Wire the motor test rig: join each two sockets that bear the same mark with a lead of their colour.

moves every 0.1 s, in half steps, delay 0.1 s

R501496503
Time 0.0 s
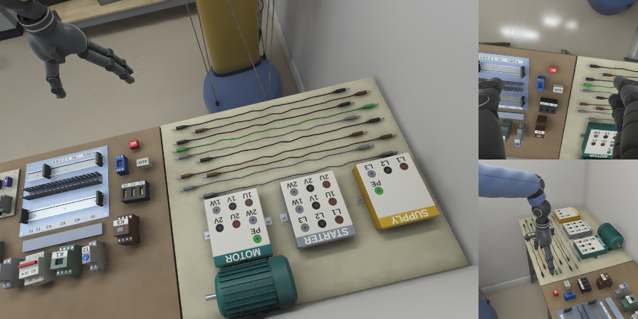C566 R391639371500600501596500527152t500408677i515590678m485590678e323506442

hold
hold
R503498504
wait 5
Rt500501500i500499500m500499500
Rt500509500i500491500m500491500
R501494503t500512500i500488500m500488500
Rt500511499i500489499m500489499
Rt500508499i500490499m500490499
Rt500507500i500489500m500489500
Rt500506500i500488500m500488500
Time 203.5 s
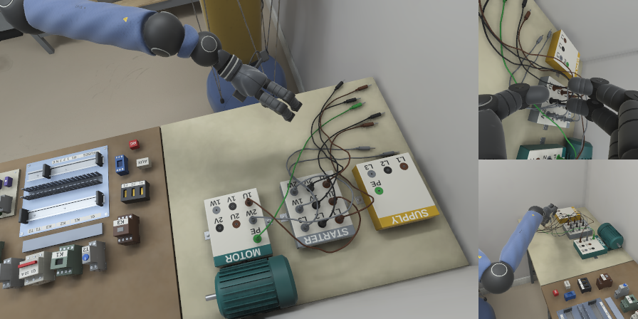C566 R521660357575558467536423447022t500477659i515522660m485522660e352617416

R581506569462434552500
R581506569464432549500
R578510570466432545500
R580510571467428544500
R579512568468426542500e648436451
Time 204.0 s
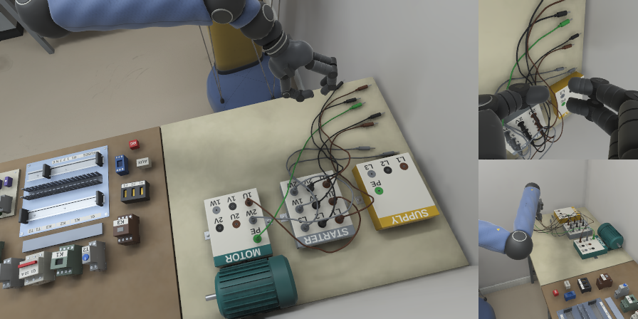C566 R541663374559579483581442510022t500477659i515522660m485522660e382604397

R579514568471422541500
R577518567474422538500
R576522569475420537500
R574524568478418536500
R574528565481416535500
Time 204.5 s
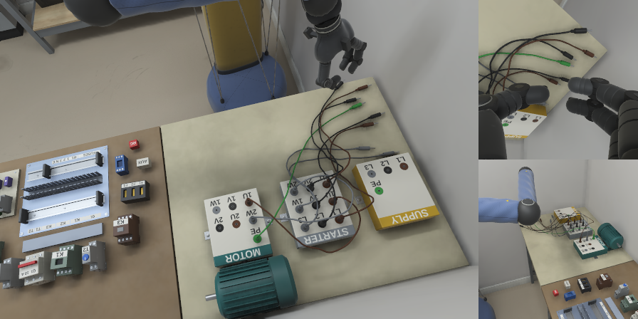C566 R560669391536593494563480575022t500477659i515522660m485522660e422589388

R573536563484416533500e662456516
R570548559488416530500e657460527
R567566553492420527500e658456536
R562582541494430524500e651468544
R547592523495448518500e625474543
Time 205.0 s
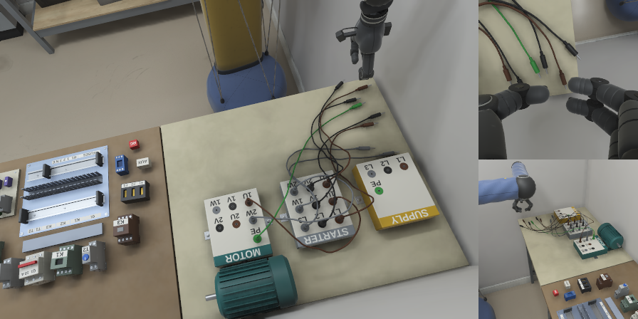C566 R578681407510600500495500600022t500477659i515522660m485522660e464577392

R532592508497466510500e593472538
R515574497498484504500e557488525
R506554494499494502500
R502528496
R500510500
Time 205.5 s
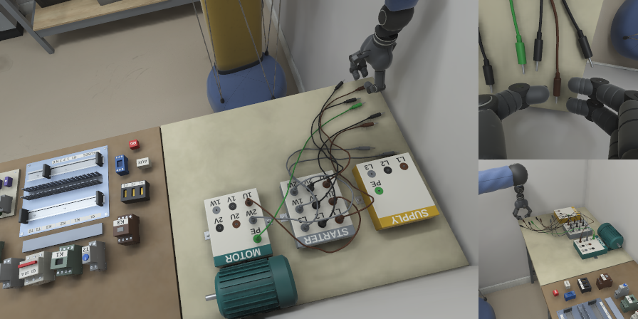C566 R585702408499600500467500594022t500477659i515522660m485522660e486572401

R499498502499500497500
hold
hold
R501504503t500504500i500496500m500496500
R501514503t500501499i500499499m500499499
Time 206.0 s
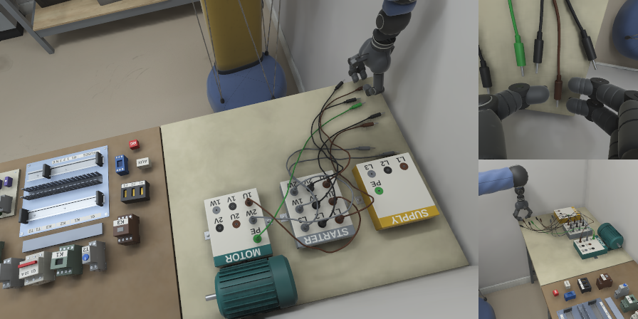C566 R585704408500600500467500594022t500477659i515522660m485522660e485574401

R498522504t500503499i500497499m500497499
R498524504t500499500i500499500m500499500
R499522502t500501500i500498500m500498500
R499520502t500502501m500498501
R499514502t500501500m500499500
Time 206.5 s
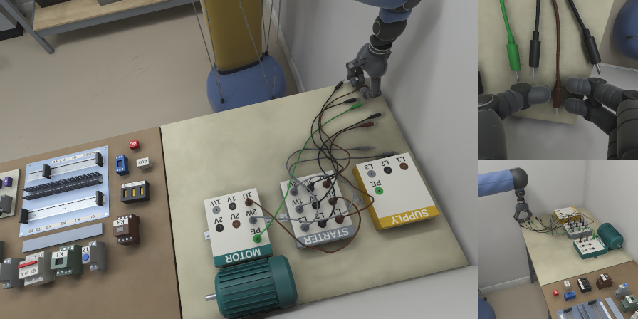C566 R585709408500600500467500594017t500479658i515519660m485519660e486577401

R500510500t500501500
Rt500501499i500499500m500499499
Rt500503499i500497499m500497499
R501502503t500504498i500496499m500496499
hold
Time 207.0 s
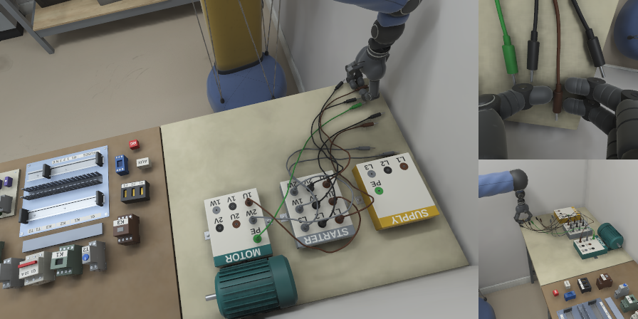C566 R585711408500600500467500594013t500482658i515517659m485517659e486579401

Rt500503499i500497500m500497499
hold
Rt500503500i500498500
Ri500498500m500497500
Rt500503499
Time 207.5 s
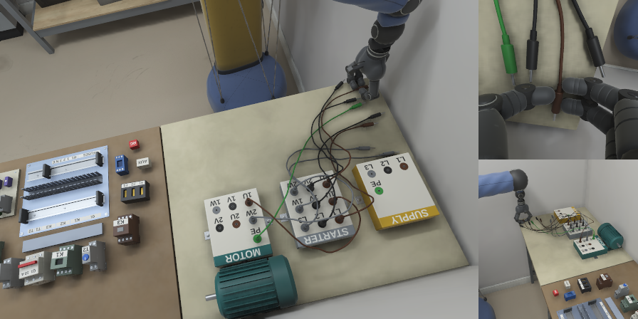C566 R585712408500600500467500594007t500485657i515514658m485514658e486579401

R497498501t500505498i500496499m500495499
R490480497500502500500t500510494i500491496m500491496
R482456490498510499500t500516490i500487493m500487493
R478426474500528496500t500517490i500486493m500486492
R476410461502548492500t500516491m500486493
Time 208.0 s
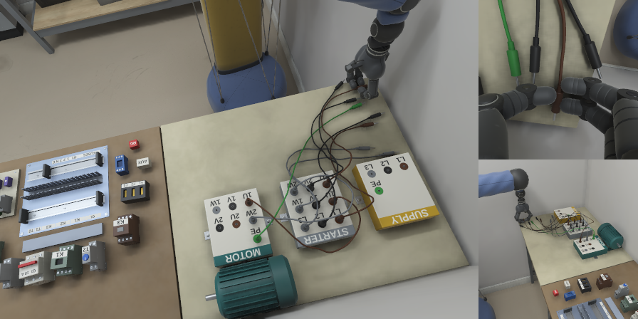C566 R583708407501600499469501595004t500486657i515512658m485513659e483577400

R480410446504568489500t500514492i500488495m500488494e428478470
R487416436505584487500t500512493i500489495m500489495
R495428434508592486500t500510495i500491496m500490496
R502432430509596484500t500508496i500493497m500492497
R504444431510598482500t500506497i500494498m500494497e441516486
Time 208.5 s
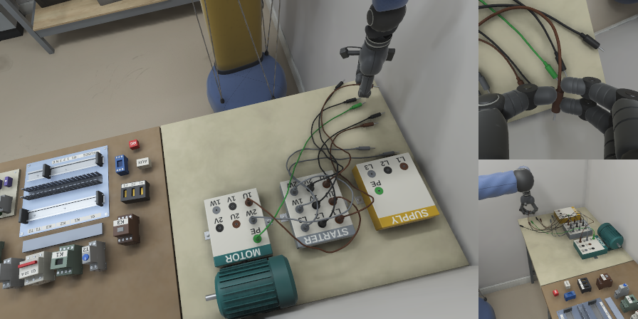C566 R579686392511599499532498595004t500487657i515512659m485513660e465572392

R504448431511598481500t500504498i500496499m500496498e448520487
R503450428514596478500t500502499i500498499m500497499e445524488
R499454427516596475500e442536489
R495452422515594472500i500497499e437538490
R493458421517592468500e431540492
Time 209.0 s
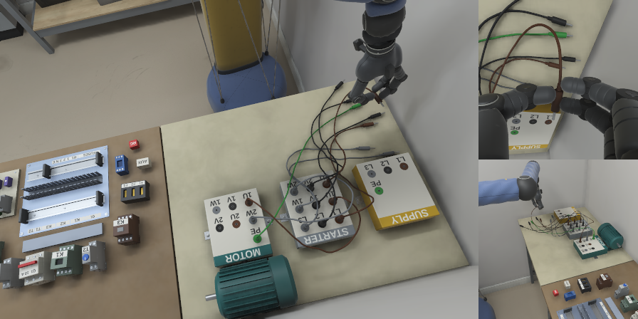C566 R580673373526596493591478535005t500485658i515513660m485513660e450577389

R490464419519590465500
R489464416520586463500
R484468416522582460500
R482470412522580455500e422568505
R477476412521576452500e420568509
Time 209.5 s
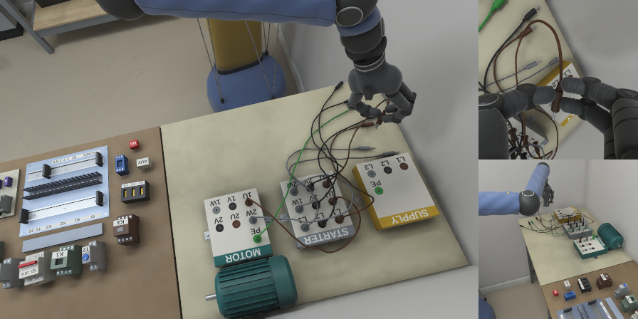C566 R577663351545587481576452456005t500485659i515512660m485513660e432589388

R476478411521572450500
R470480413523566446500
R464482412522562444500
R453484415521558441500e417594534
R444486419519552440500e419592540
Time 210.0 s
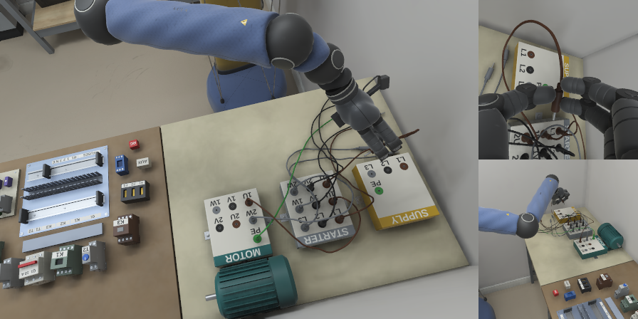C566 R570657326563569463508448415005t500485659i515512660m485513660e412608392

R430488423518544439500e415594547
R421490432514536441500e416592554
R405494441509530446500e411584558
R394496451503524449500e412574561
R386498463497516455500e411564563
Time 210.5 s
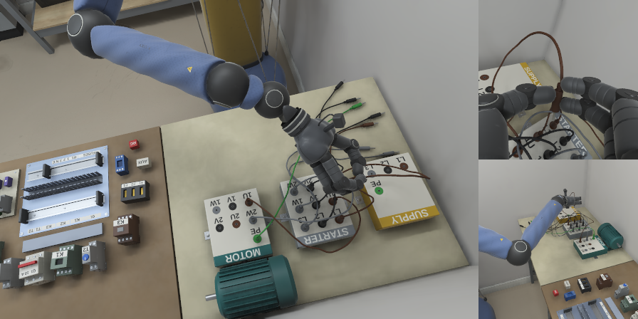C566 R551654305573541446453473416005t500485659i515512660m485513660e390629404

R381502471493510462500e414554562
R381502476493508467500e418542558
R380504478494506469500e426534555
R381506480494504474500e432526554
R380508482494502478500e436518550
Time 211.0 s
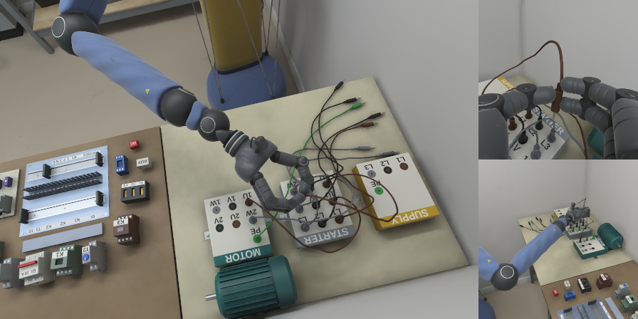C566 R520654296577516438438491422005t500485659i515512660m485513660e367640419

R379516484494502485500e439510544
R382528486496500491500e443502537
R403556490e462508532
R429584493e486522526
R456600497e507534520
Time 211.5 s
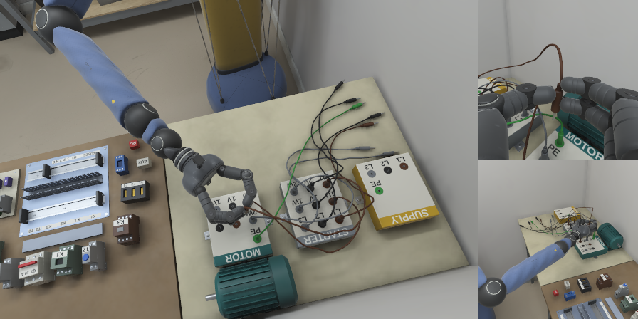C566 R489661291577505437437496423005t500485659i515512660m485513660e352642430

R478598499e520536513
R492580502e525532509
R499556502e522526505
R501528503e515516501
Re507506499
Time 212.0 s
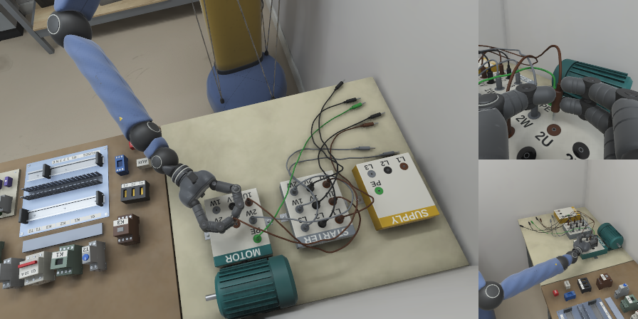C566 R482684290577505437437496422005t500485659i515512660m485513660e355649433

R501494503499502502500
hold
hold
hold
hold
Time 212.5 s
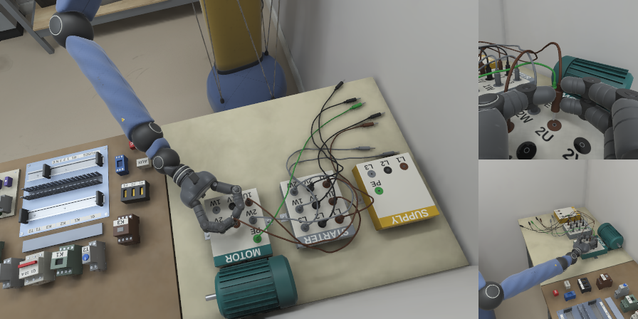C566 R482685290577505436436495423005t500485659i515512660m485513660e355650434

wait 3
R502502501494500503500
R503508499490500506500
R502512501493500505500
R501512503
R504508502
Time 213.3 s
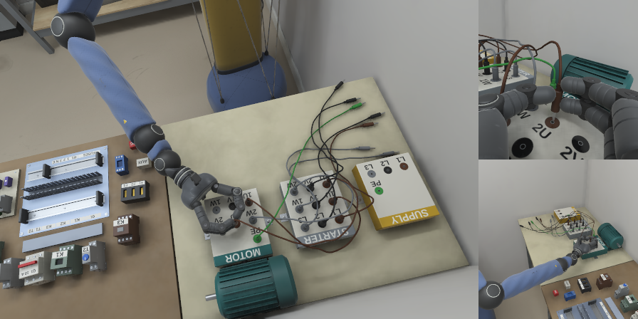C566 R482688290577504436437490423005t500485659i515512660m485513660e356651433

R504504500
R501502503
R499504506
hold
R500500504
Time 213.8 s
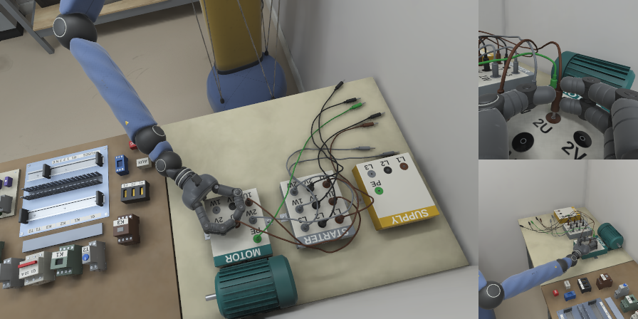C566 R483689290577504436437490423005t500485659i515512660m485513660e357652434

Rt500504498m500496498
hold
Rt500505497i500496498
R501502503
R500506504t500506497m500495498
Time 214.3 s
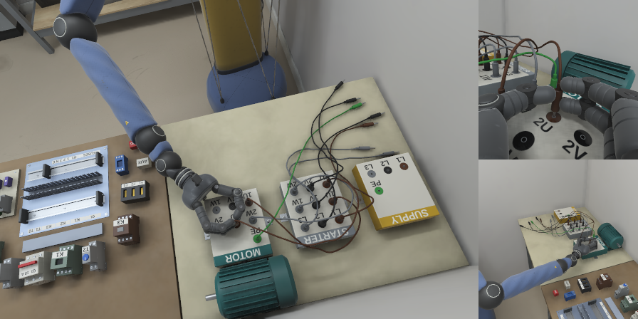C566 R482690290577504436437490423004t500485659i515512660m485513660e357652434

R500510504
R498512504t500507496i500495497m500494497
R500514504
R500516504t500508495i500494497
R501520503
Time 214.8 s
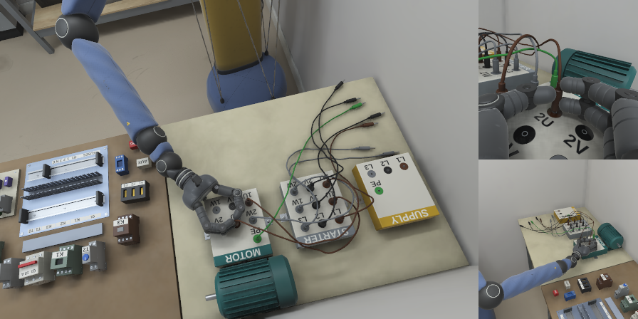C566 R482692290577504436437490423004t500485659i515512659m485512660e357653434

R501518503t500510494i500493497m500493496
R501518503
R501520503e509502496
Rt500511494i500492497m500492496e511504497
hold
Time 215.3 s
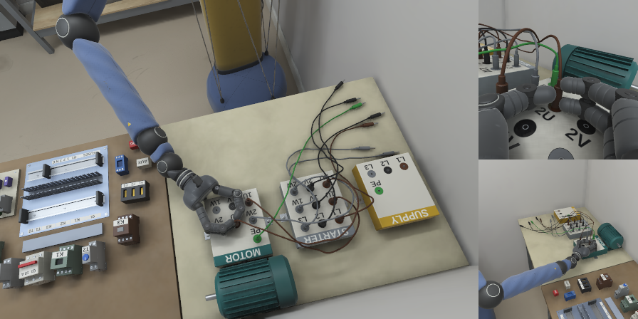C566 R482694290577505436437490423004t500485659i515512659m485512660e358653434

Rt500512493i500491496m500491495
hold
R501520503
R501522503t500513492i500490495m500490494
R500524504
R500526504
R500528504t500514491i500489495m500489494
hold
Rt500515490i500488494m500488493
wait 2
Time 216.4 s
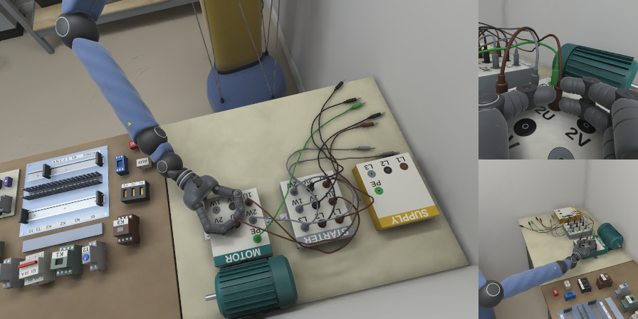C566 R482694290577506436437490423004t500486659i515512659m485512660e358652433

R501512503t500508495i500493497m500493497
R502498501t500500501i500499500m500499500
R502496501t500498500i500501500m500502500
Rt500497500i500503500m500503500
Rt500496500i500505500m500505500
R500494504t500492501i500509501m500509500
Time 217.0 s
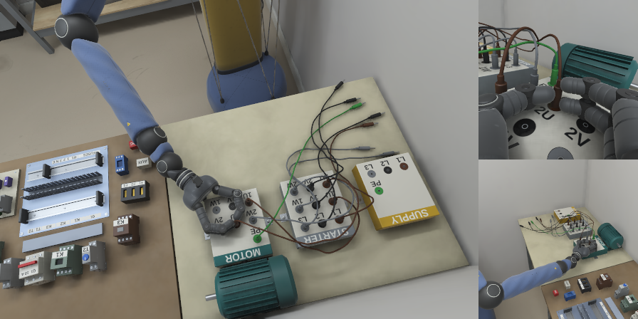C566 R482694290576506436436490423006t500484659i515512659m485513660e357652434

R486488517t500494500m500510500
R470476529m500506500
R455446541m500502500
R454416546497498501500e426456523
R472400551495496509500m500499500e424436513
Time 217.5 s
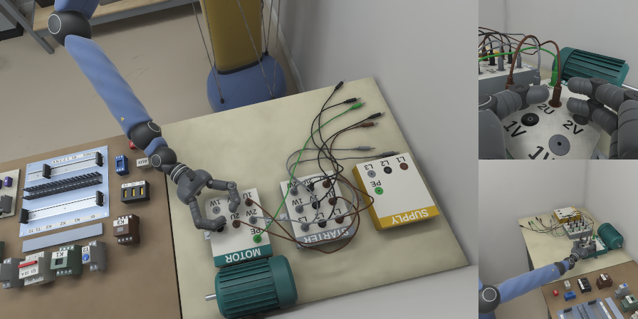C566 R476689295576505436436490424023t500477659i515521660m485522660e349650438

R497392555490492518500e433426502
R530404566484486533500
R553424577480480544500t500501500
R566440584474476552500
R569458586469472556500
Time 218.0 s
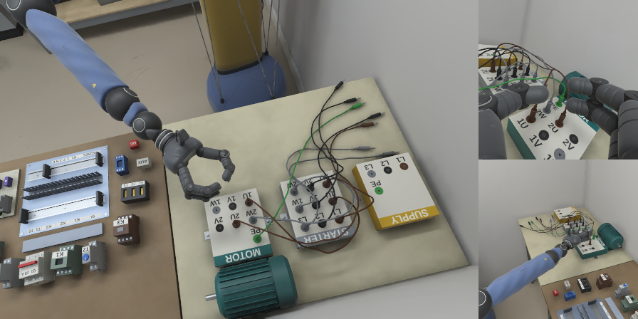C566 R478666311579515441447469421022t500476659i515521660m485522660e333631439

R572470585465466560500e503436461
R573478583462460561500e517440452
R572486581457456561500e524450452
R572490581456454560500e535456449
R572494581457450558500e544458444
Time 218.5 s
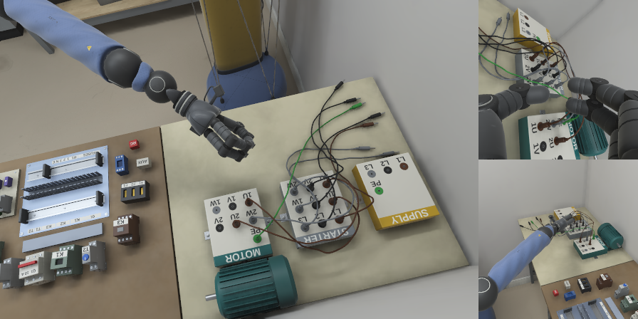C566 R495660333580540456498428431022t500477659i515521660m485522660e334616429

R569498579458448557500e553458440
R569502579456442556500
R570502577455438553500
R570504577457436549500
R568506576460436549500
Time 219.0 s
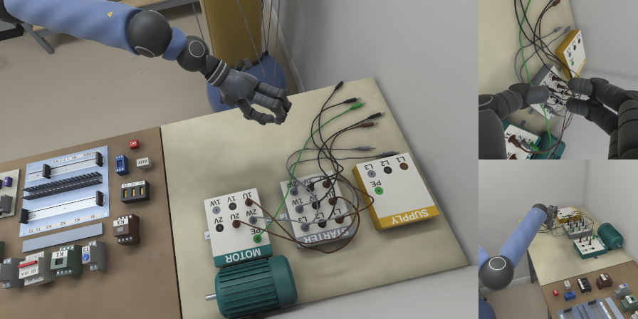C566 R512661353572563472560423479022t500477659i515521660m485522660e348607415

R568506576461432547500e600452434
R568508576462428545500e611448435
R568510576464426544500e613448439
R568512576466424541500e624450445
R567514573470422538500e629454452
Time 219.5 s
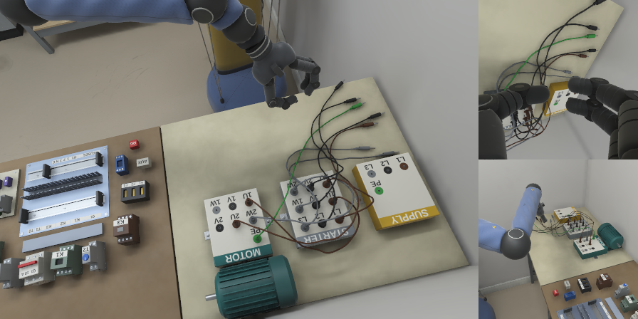C566 R529664373556582485576457549022t500477659i515521660m485522660e374595398

R567516573471420536500e632452458
R564518574472418535500
R564518574475416534500
R565522572477414533500
R564528571480414532500
